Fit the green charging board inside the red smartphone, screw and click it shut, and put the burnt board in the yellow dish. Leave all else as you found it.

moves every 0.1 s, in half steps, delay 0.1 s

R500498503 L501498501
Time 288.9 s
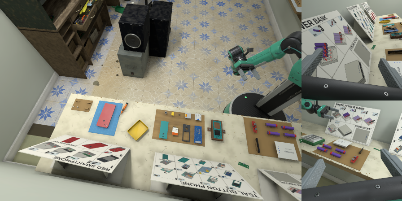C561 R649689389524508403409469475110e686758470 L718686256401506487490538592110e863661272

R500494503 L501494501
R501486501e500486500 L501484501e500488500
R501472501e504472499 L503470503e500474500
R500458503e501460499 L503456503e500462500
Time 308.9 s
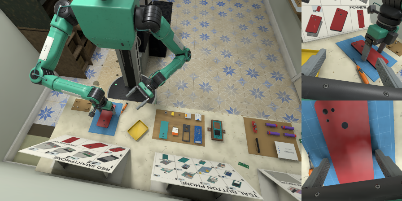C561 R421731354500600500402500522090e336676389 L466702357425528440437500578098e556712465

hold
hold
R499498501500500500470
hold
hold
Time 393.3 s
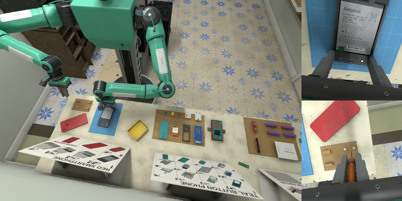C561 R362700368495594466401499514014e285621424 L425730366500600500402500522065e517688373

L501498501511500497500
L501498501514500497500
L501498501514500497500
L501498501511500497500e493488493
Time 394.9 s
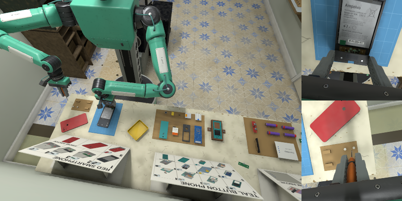C561 R362700368495594466401499514014e285621424 L425725367500600501402500522065e517685371

hold
hold
L518500498
L541500493
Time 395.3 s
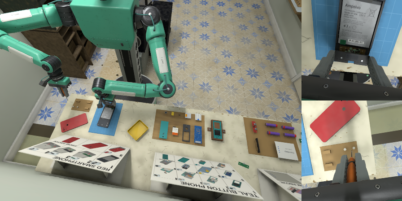C561 R362700368495594466401499514014e285621424 L426725367500600501402500522065e517685371

L575500487499498501500
L600500481499496501500
L616502480500494500500
L620502478
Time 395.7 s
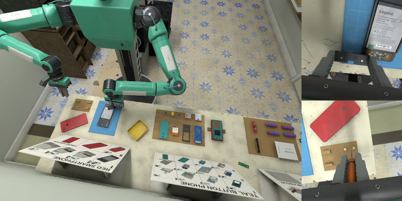C561 R362700368495594466401499514014e285621424 L443726364500600500402500520065e532683375

L620502478501496499500
L614504478500496500500
L592510481500496500500
L565520488
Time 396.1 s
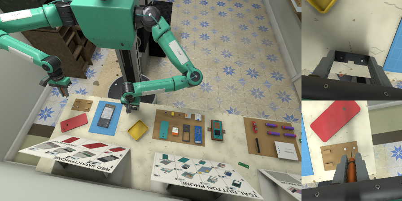C561 R362700368495594466401499514014e285621424 L467727359500600500401500517065e554676385

L534524494
L511520500
L501514501
hold
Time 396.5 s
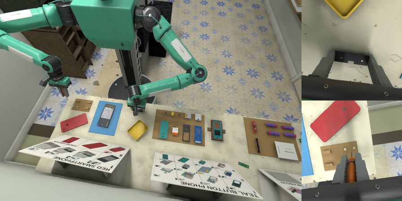C561 R362700368494594466401499514014e285621424 L474731358500600500401500516065e561675390

L500502503
hold
hold
L500500503500498500514
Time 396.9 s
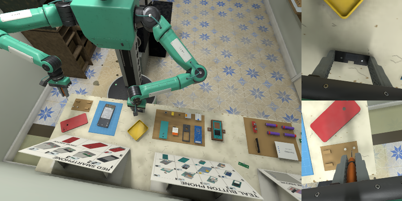C561 R362700368495594466401499514014e285621424 L474732358500600500401500516065e561675390

L500500503500498500506
hold
hold
L500496500
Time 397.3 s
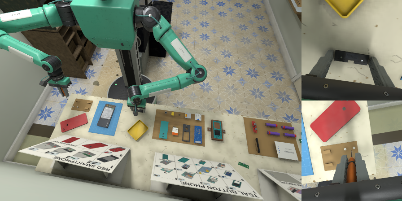C561 R362700368495594466401499514014e285621424 L474732358500600500401500515071e561675390

L500488500e499490493
L490476504499502501500
L472468509496502501500
L442472516490502501500
